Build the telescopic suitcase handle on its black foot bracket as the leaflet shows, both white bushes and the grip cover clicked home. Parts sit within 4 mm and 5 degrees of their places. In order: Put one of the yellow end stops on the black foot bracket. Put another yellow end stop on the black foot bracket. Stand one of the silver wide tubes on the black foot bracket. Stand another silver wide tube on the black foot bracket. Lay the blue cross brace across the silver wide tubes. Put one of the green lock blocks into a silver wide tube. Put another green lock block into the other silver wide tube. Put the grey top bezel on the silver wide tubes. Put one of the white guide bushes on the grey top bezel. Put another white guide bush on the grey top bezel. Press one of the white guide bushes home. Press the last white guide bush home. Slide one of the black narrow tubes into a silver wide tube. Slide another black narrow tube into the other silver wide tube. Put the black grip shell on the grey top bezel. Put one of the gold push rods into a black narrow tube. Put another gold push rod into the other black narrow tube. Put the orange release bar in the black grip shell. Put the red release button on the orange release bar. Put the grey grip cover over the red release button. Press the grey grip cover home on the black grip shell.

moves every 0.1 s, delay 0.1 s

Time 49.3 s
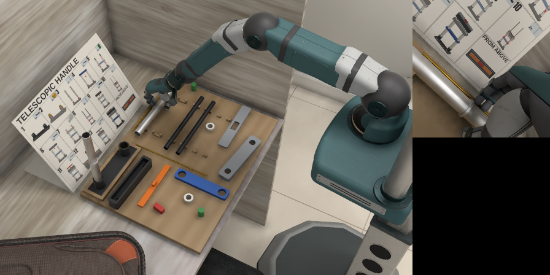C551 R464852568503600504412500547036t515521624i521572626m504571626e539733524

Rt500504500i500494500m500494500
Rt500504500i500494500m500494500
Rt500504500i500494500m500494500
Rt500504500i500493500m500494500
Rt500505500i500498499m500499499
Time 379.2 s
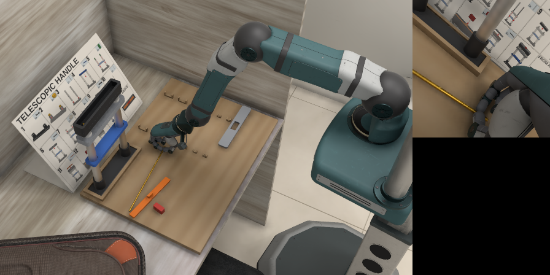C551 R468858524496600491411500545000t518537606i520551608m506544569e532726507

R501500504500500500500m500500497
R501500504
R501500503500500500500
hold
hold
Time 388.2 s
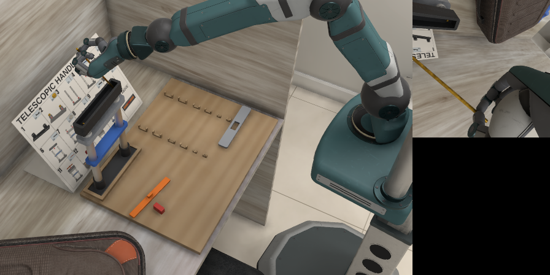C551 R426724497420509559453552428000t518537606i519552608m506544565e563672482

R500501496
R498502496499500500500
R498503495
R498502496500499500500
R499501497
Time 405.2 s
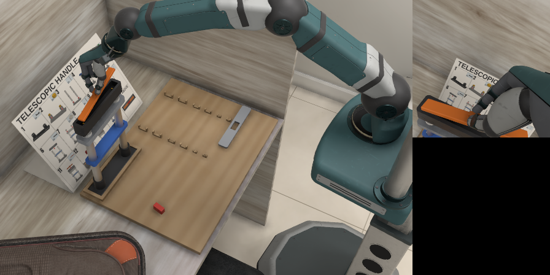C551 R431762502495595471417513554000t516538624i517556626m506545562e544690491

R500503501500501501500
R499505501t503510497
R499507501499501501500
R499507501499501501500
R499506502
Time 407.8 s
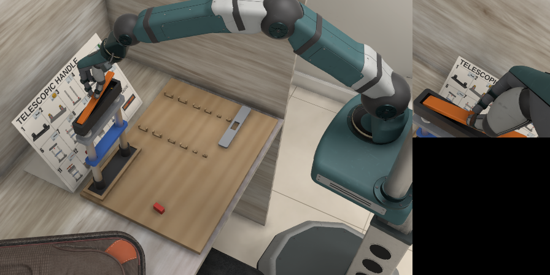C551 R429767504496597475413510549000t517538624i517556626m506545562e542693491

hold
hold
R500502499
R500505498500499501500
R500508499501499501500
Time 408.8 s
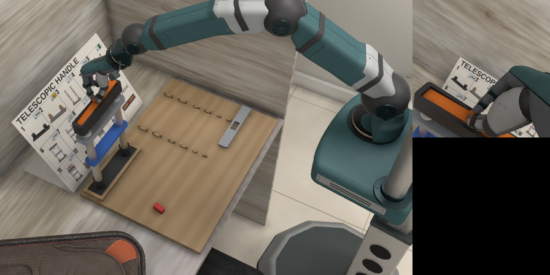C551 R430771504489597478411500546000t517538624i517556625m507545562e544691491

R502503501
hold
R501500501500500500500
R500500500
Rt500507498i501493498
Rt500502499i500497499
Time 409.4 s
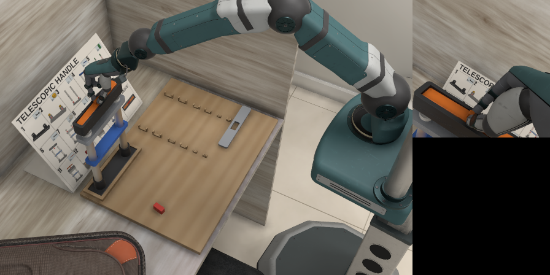C551 R430772504484597480411495546000t517538624i517556625m507545562e546689491

Rt500499500i500501500
Rt500497500i500503500
Rt500495500i500505500
hold
hold
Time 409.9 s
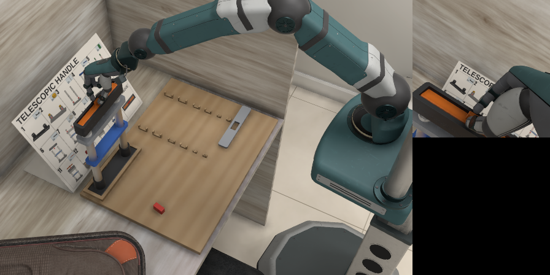C551 R430772504484597480411495546003t517535624i517560625m507545562e546689491

Rt500498500
hold
Ri500499500
Rt501499500
hold
Rt500499500
Rt499500500
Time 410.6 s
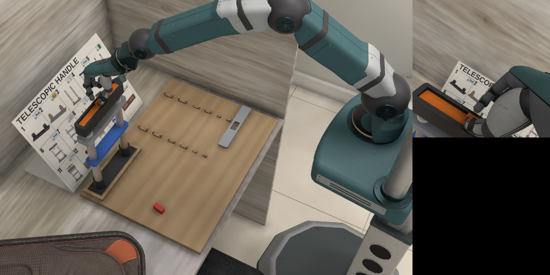C551 R430772504484597480411495546006t517532624i516561626m507545562e546689491

hold
hold
hold
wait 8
Rt500494500i499506500m500500503
Rt499494500m500499504
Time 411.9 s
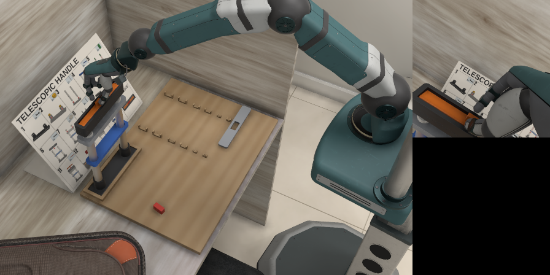C551 R430772504484597480411495546006t517532624i516561626m507545562e546689491

Rm500499508
Rt498497500m500499505
hold
R500497500t499498501m500500502
R501492500t499494501i499504500m500500502
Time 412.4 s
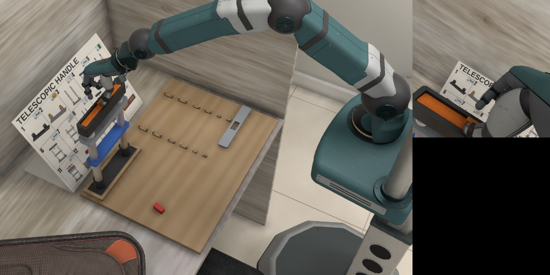C551 R430772504484597480411495546014t515526624i516567626m507543569e546689491

R503486499501499500500t500496500m500500502
R507484496502498501500t500498500m500500502
R515487489503495501500i500501500m500500502
R523495482505492500500m500500502
R531507475508488500500m500500502
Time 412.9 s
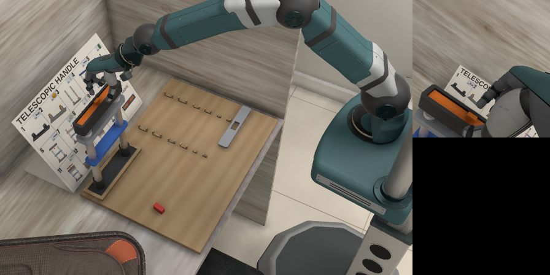C551 R434766501484597482409492541020t515522625i515571626m507543573e550684489

R533520472510486500500
R529533472510485500500
R523542474511484499500
R517549476511484499500
R514553478511484499500
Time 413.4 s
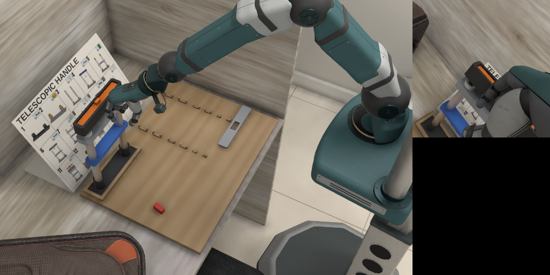C551 R449781488487599496402487515020t515522625i515571626m507543574e555679484

R513555478511484499500
R514554478512484499500
R516554478512484499500
R518553479511484500500
R520553479511484500500
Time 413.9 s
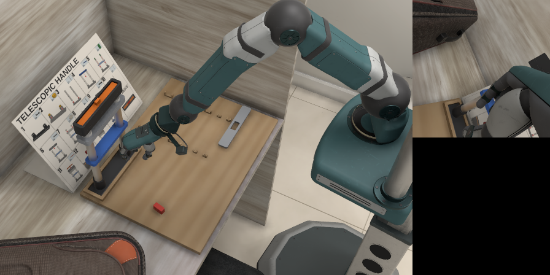C551 R455806479487599511402489487020t515522625i515571626m507543574e545688480

R521552478511484499500
R522552478511484499500
R522550479510484500500
R520545481509486500500
R517538484508488500500
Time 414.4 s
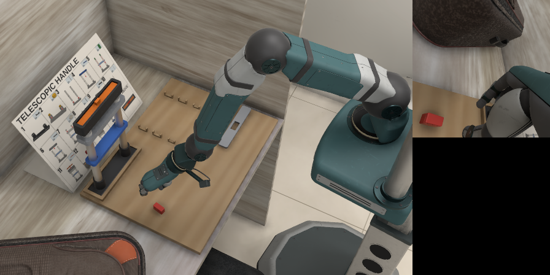C551 R466835469482595527411496455020t515522625i515571626m507543574e536702474

R511526489505491500500
R507516493503495500500
R503507497501498500500
hold
R500499499
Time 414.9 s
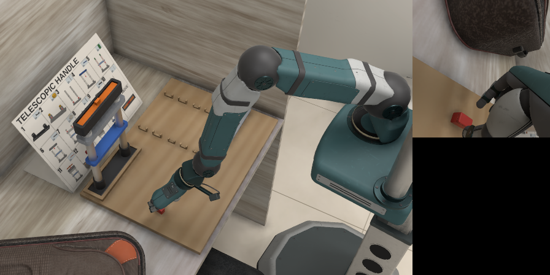C551 R470845465479593531416499445020t515522625i515571626m507543574e532711470

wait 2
R499504501
R498509503
R497513504501500500500
R497513505
R497513504
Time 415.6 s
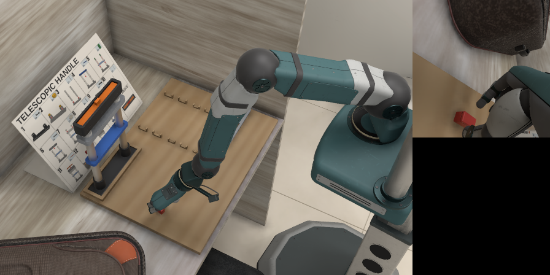C551 R470848465479592532416500445020t515522625i515571626m507543574e531714471

R497511504
R498508503
R499505502500500500500
R500502501
hold
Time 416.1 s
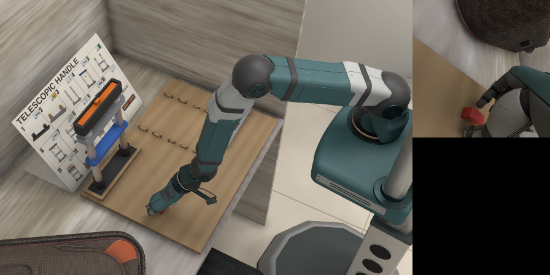C551 R468853467479592533416500446020t515522625i515571626m507543574e529719471

Rt500506500i500494500
hold
Rt500506500i500494500
Rt500506500i500493500
Rt500505500i500494500
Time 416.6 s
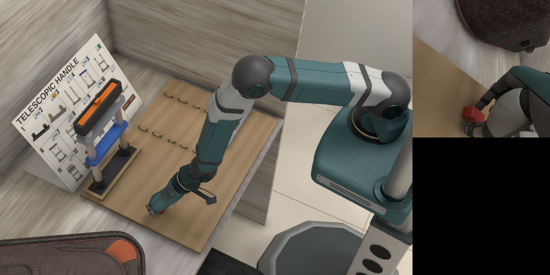C551 R468853467479592533416500446011t515528625i515565626m507543574e529719471

Rt501505500i501493500
Rt500506500i501493500
Rt501504499i501495499
Rt500508497i501492497m500500497
Rt501509497i502491496
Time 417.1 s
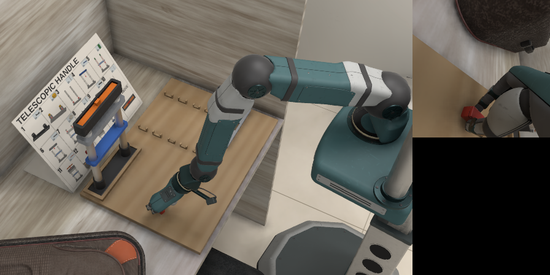C551 R468853467479592533416500446005t515532625i516560627m507543574e529719471

Rt501511497i502489497m500500497
Rm500500497
Rm500500497
hold
Rm500500497
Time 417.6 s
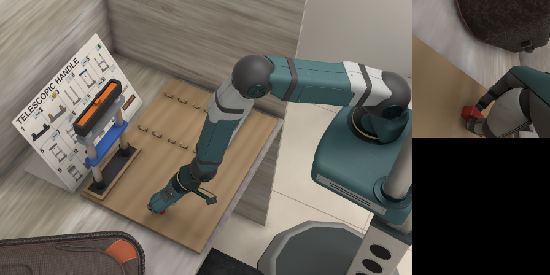C551 R468853467479592533416500446004t515533625i516559626m507543569e529719471

hold
R500500501498503499500m500500497
R499500501495506498500
R498500502492510496500m500500497
R498499502491513495500
R498499502490514495500
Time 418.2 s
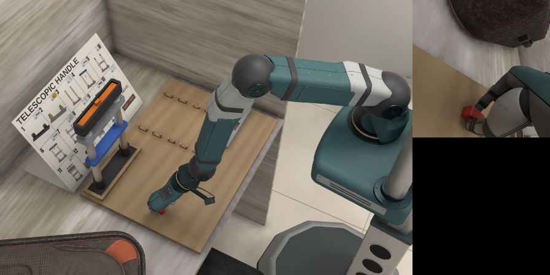C551 R468853467484595528412499452004t515533625i516559626m507544565e529719472

R499500502489515496500m500501499
R500500502489515496500
R499500503489515497500
R499500503489515497500
R500501503489515498500
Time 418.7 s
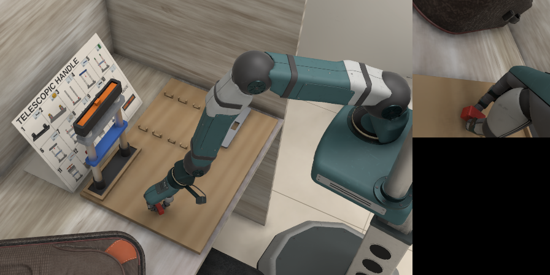C551 R468853467496599514403499474004t515533625i516559626m507544563e529718474

R500501503489515498500
R501501502489515499500
R501501502489515500500
R501501503489515501500
R501501503489515501500
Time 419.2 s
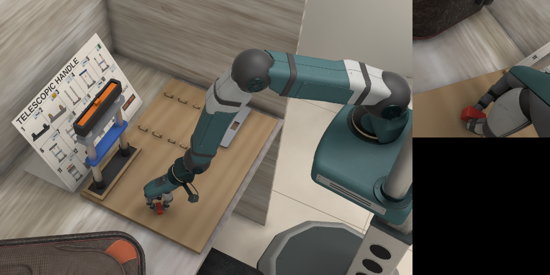C551 R468853468499600493400499504004t514533625i516559627m507545563e529718475

R501501503489515501500
R502501502489515502500t503510497i501489496
R502501502489514503500
R502501502491511503500
R501501501493508502500t502507498i501492497
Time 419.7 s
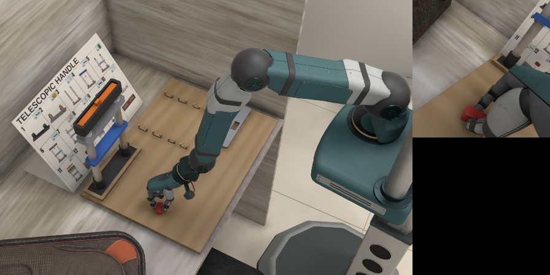C551 R468853468492596475405500530004t515533625i516559626m507545563e529719477

R501501501496505501500t500502500i500497500
Rt500499500i500501500
R500500500t500497500i500503500
Rt500495500i500505500
Rt500494499i500508499m500500502
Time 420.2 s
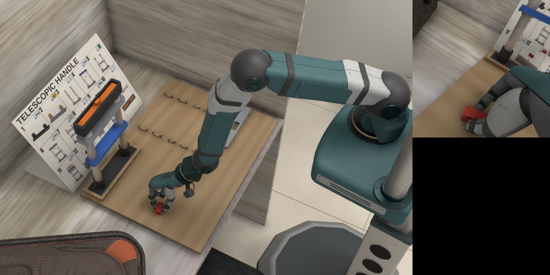C551 R469853468488594469407500538006t515531625i516560626m507545563e528720477

Rt500497500i500505499m500499507
Rt500500499i499502499m500499505
Rt500506500i500495500m499499509
Ri500496500
Ri500495500
